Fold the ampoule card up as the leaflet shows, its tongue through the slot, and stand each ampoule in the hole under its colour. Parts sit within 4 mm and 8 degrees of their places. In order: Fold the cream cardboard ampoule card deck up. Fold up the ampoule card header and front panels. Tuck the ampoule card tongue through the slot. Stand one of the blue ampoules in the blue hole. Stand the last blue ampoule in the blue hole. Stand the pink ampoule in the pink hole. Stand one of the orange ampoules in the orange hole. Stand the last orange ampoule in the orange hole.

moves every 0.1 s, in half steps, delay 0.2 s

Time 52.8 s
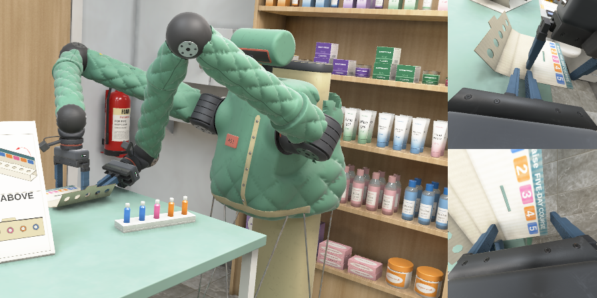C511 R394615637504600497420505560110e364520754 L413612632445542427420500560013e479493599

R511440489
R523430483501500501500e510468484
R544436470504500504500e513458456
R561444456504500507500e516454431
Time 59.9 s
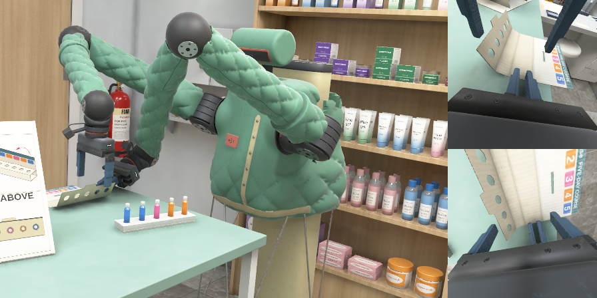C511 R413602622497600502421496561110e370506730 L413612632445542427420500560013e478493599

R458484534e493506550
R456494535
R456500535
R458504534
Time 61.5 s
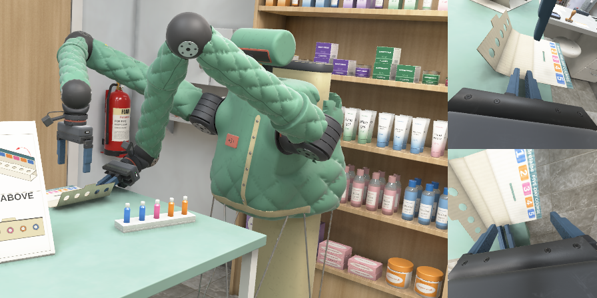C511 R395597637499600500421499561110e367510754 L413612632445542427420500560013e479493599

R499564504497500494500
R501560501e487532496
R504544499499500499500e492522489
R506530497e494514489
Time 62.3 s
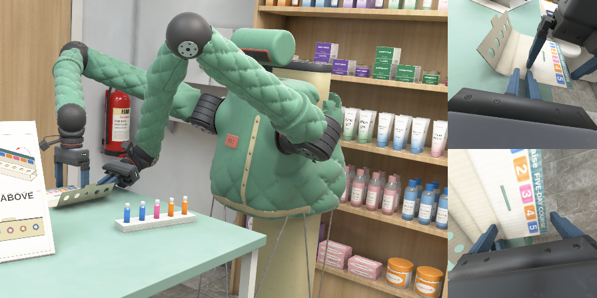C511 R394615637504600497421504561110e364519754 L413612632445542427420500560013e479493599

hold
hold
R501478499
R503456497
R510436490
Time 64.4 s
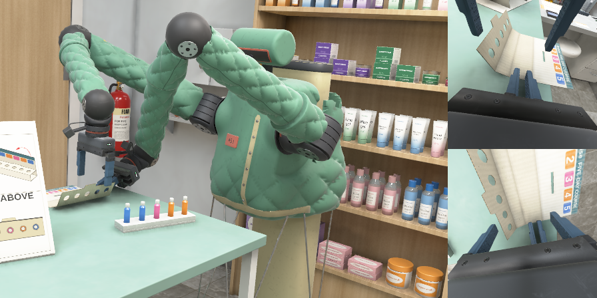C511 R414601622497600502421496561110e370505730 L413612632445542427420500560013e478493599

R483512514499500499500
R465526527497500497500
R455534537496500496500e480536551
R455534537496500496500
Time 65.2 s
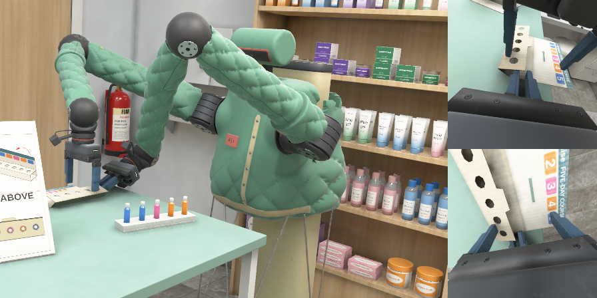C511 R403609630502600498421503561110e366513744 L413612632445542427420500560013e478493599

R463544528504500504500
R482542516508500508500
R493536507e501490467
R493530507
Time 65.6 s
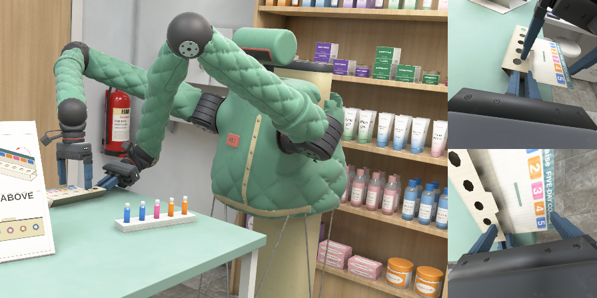C511 R397611634509599492421513560110e364520755 L413613632445541427420501560012e478494599

R493522507
R492516508
R489516511
R486520514
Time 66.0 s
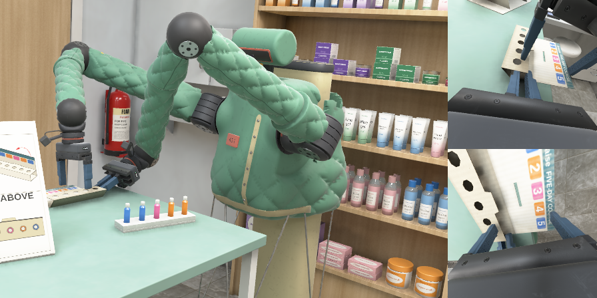C511 R397611634510599492421513560110e364520756 L413613632445541427420501560012e478494599

R487526513
R492532508
R499534504
R501530501
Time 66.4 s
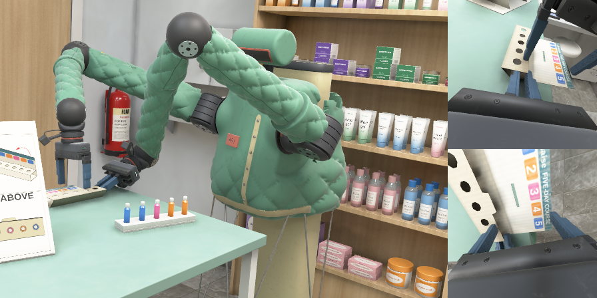C511 R396610635509599492421511560110e364520756 L413613632445541427420501560012e478494599

R503518500
R507502499
R511480494
R520460489e513462465
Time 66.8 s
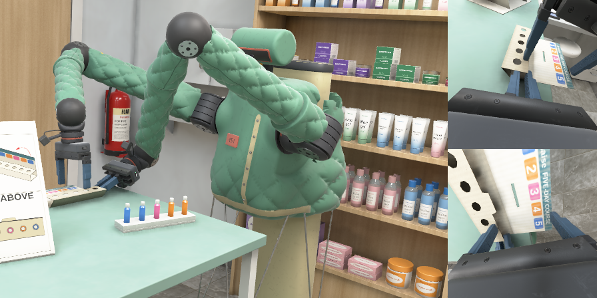C511 R396610635508599493421511560110e364520756 L413613632445541427420501560012e478494599

R527444482e514458469
R533438479e513462470
R538444473
R545452466
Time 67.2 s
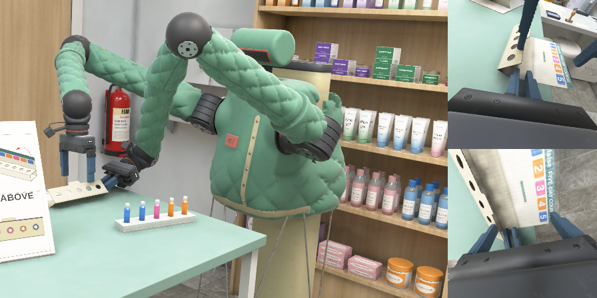C511 R399604633505600496421506561110e366514751 L413612632445542427420500560013e479493599

R555468459
R559478455
R548496466501500501500e510488442
R525516483503500503500e506494460
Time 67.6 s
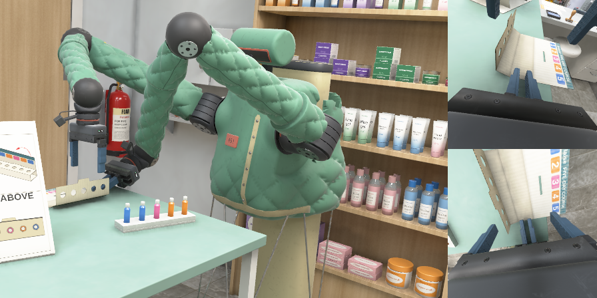C511 R410594625504600497421505561110e368507743 L413612632445542427420500560013e479493599

R508544494503500506500
R501564499503500506500
R501552501
hold
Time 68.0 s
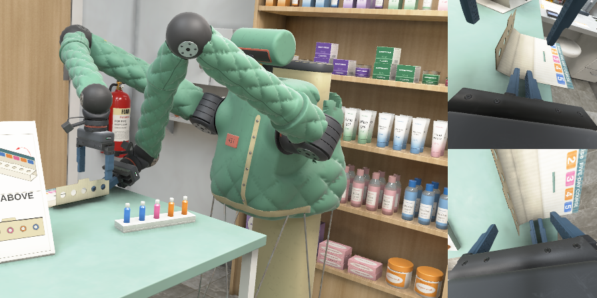C511 R414600621501600499421501561110e370505734 L413612632445542427420500560013e478493599

hold
hold
hold
R499478501492500489500
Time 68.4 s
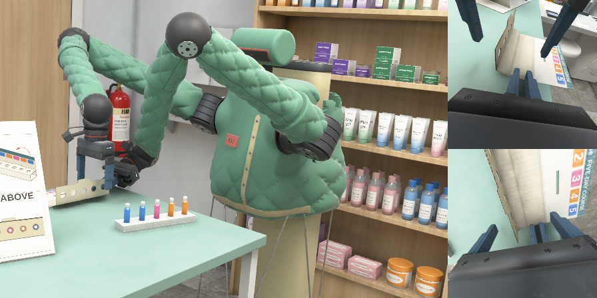C511 R414604622500600500421500561110e369507731 L413612632445542427420500560013e478493599

R494458506484500479500
R479460521479502473500
R462478533479500473500e476560609
R443490545479500473500e480572619
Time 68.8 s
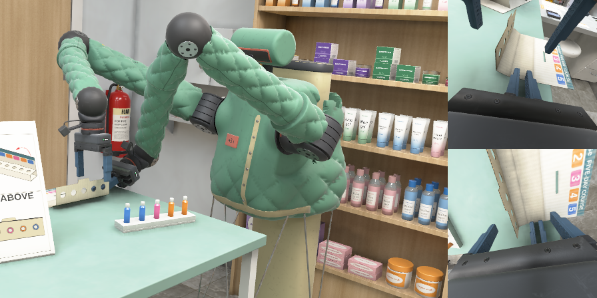C511 R414600622507600494421509561110e367510738 L413612632445542428420500560013e478493599

R434498552480500475500e484578623
R432510554487500482500e492568602
R439524547493500490500e497552571
R456538533
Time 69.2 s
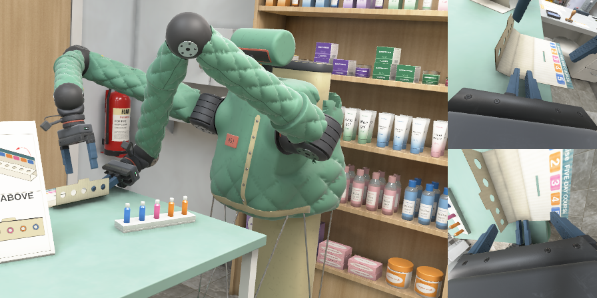C511 R401598632527594478426535557110e364523763 L413612632445542427420500560013e479493599

R479550518
R497554503
R510552493
R517546489
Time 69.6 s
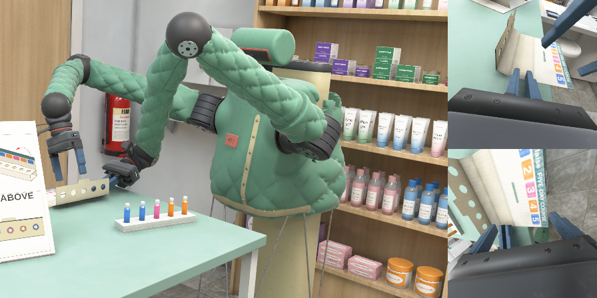C511 R393606638530592477427538556110e363531774 L413612632445542427420500560013e479493598

R518540487e493510473
R514520492
R508492494
R504472499
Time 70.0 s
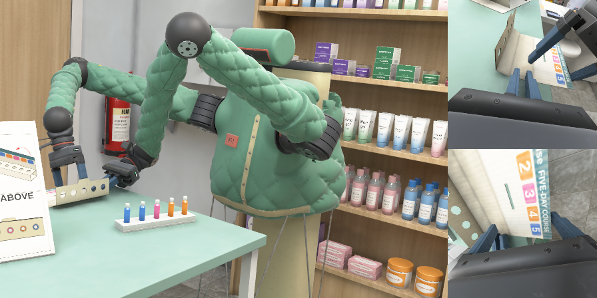C511 R395615636530593477427538557110e362534770 L413612632445542427420500560013e479493598

R504460499
R507450496503500503500
R511444492506500506500
R521442484510500513500e507452462
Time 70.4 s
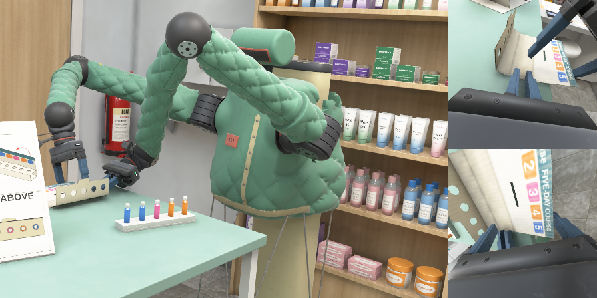C511 R396610636530593477427538557110e362533770 L413612632445542427420500560013e478493599

R530444479513500518500e510438445
R540450472516500521500e513432425
R542460469517500523500e514434415
R541474467517500523500e516442411
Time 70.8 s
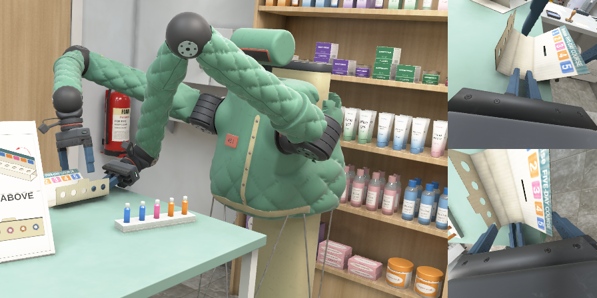C511 R401599632520597484424526559110e364523763 L413612632445542427420500560013e479493598

R540488469516500518500e517452412
R537506472513500516500
R530522479510500513500
R517538489506500508500
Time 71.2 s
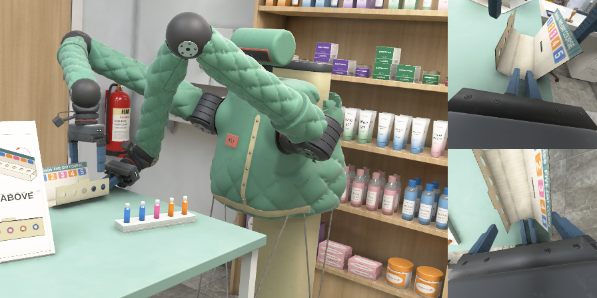C511 R409595626506600495421508561110e367510746 L413612632445542427420500560013e479493599

R507548496504500504500
R503554500
R501546499
R503528500499500501500
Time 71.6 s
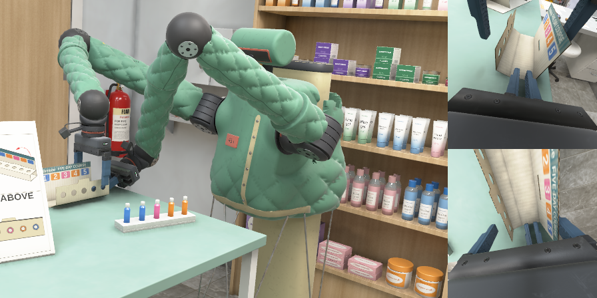C511 R412604624501600500421500561110e368508736 L413612632445542427420500560013e478493599

R503510500
hold
hold
R497504506507500507500e506490483
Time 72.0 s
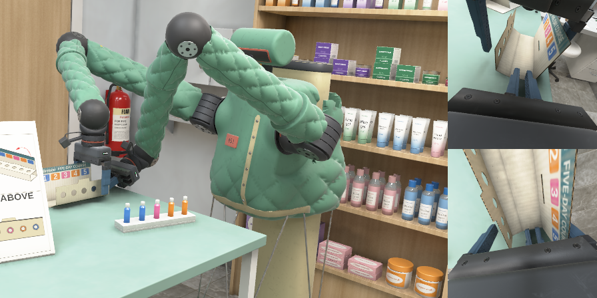C511 R412609624500600499421500561110e367511734 L413612632445542427420500560013e479493599

R492510511513500516500
R487510513514500520500
R487506513513500516500
R486496511507500510500
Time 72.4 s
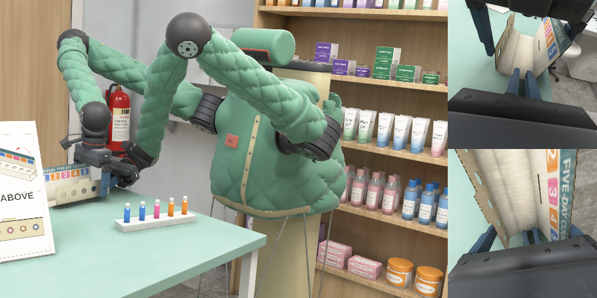C511 R410610625493600505421492561110e369508731 L413612632445542427420500560013e479493599

R487488510
R489484511500500500500
R487484513499500496500
R486488514497500494500
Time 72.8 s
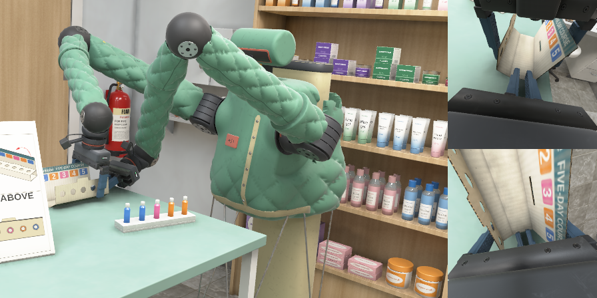C511 R408610627488599509422485561110e370506729 L413612632445542427420500560013e478493599

R483492514494500494500
R482496516494500494500
R482498516496500493500
R490496510496500493500e493514527
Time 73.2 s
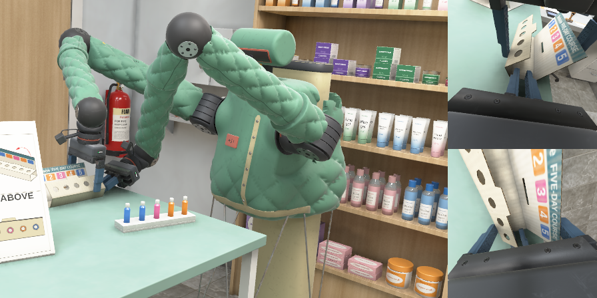C511 R404607630492600505421491561110e369507736 L413612632445542427420500560013e479493599

R497492503494500494488
R499490501494500494500
R496496504496500493490
R494502506497500494488
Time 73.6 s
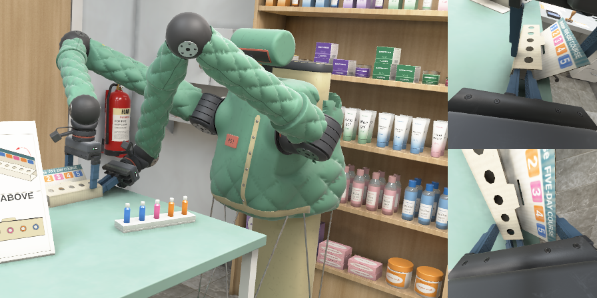C511 R402607632497600502421496561105e367510743 L413612632445542427420500560013e479493599

R493504507499500499484
R494506506
R496508504
R497506503500500500500
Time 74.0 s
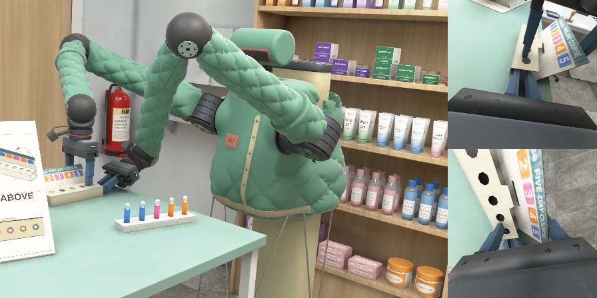C511 R400607633500600500421500561079e366512747 L413612632445542427420500560013e479493599

R500506500
hold
R501502499501500501497
R501500499501500501497
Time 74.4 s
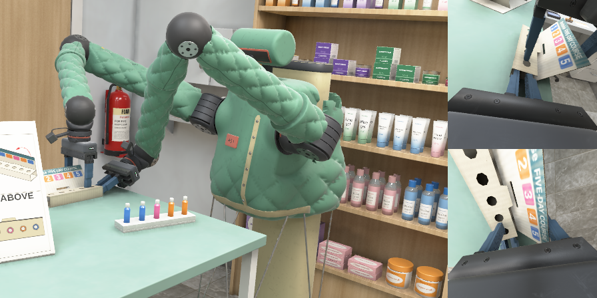C511 R400608634500600499421501561079e366513748 L413612632445542427420500560013e479493599

hold
hold
hold
hold
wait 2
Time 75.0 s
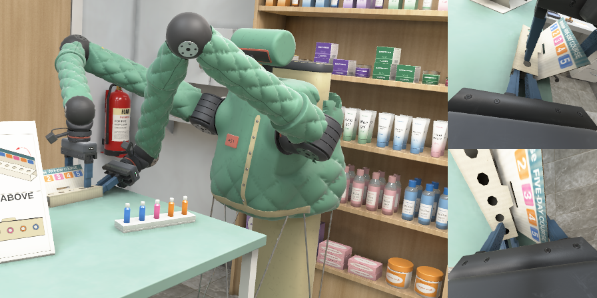C511 R399608634500600500421501561076e366513748 L413612632445542427420500560013e479494599

R501496501
R501492501
hold
R501494499
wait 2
